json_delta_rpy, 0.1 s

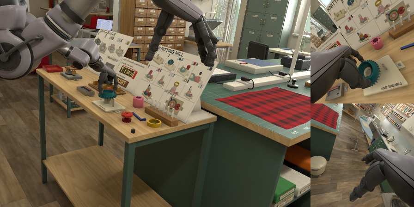R 429 -279 389, 1 0 -100, 100 -1 1, 96, tips 15 -12 123, 26 105 124, 5 106 125, -16 106 122, -40 102 103. L 272 460 72, 0 1 -100, -76 -65 -1, 35, tips 16 -11 125, 23 -79 126, 5 -45 62, -12 -43 56, -28 -40 50. Base. Camera 302 -865 496, 14 93 -33, 99 -12 9

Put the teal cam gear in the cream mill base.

{"left": {"position": {"x": -0.7, "y": 1.1, "z": -3.2}, "rotation": {"roll": -0.3, "pitch": 0.7, "yaw": 0.0}, "grip": 0.21}}
